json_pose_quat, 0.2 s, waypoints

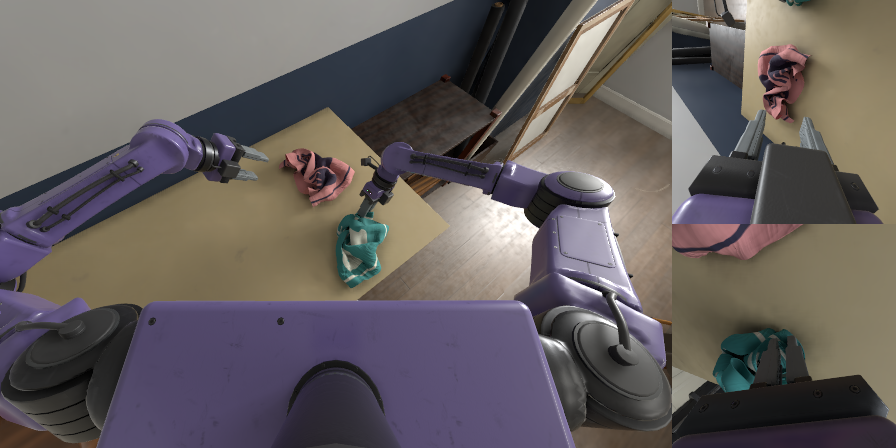R 448 -94 827, -26 31 -91, 59 -70 -41, 12. L 486 206 1008, 40 -51 -76, -49 59 -64, 50. Base. Head 0 66. Camera 110 0 1480, 41 0 -91, 0 -100 0
{"right": {"position": [0.448, -0.094, 0.827], "rotation": [0.197, -0.918, -0.336, 0.072], "gripper": 0.012}, "left": {"position": [0.486, 0.206, 1.008], "rotation": [0.110, -0.315, 0.885, -0.325], "gripper": 0.050}, "base": [0.000, 0.000, 0.000], "head": [-0.002, 1.149]}

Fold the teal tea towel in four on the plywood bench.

{"right": {"position": [0.451, -0.097, 0.826], "gripper": 0.009}, "left": {"position": [0.486, 0.206, 1.007]}, "base": [0.000, 0.000, 0.001]}
